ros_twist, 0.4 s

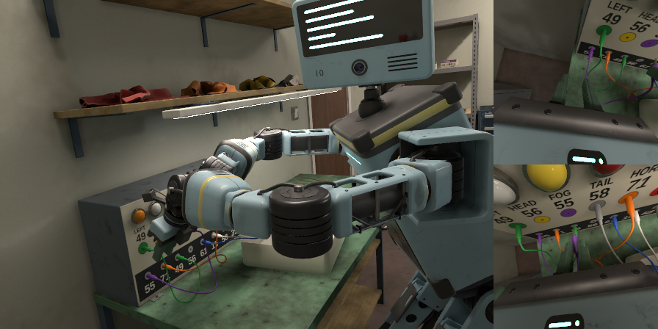R 634 -9 185, 49 -28 -82, -50 -86 0, 11. L 670 165 191, 49 -28 -83, -51 -86 0, 27. Base. Camera 373 958 560, 8 -98 -20, -99 -6 -10

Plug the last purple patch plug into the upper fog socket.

right_twist: {linear: {x: 0.050, y: -0.018, z: -0.035}, angular: {x: 0.00, y: 0.00, z: 0.00}}
right_gripper: {position: 0.000}
left_twist: {linear: {x: -0.011, y: 0.126, z: 0.037}, angular: {x: 0.00, y: -0.01, z: 0.00}}
left_gripper: {position: 0.030}
cmd_vel: {linear: {x: 0.000, y: 0.000}, angular: {z: 0.000}}
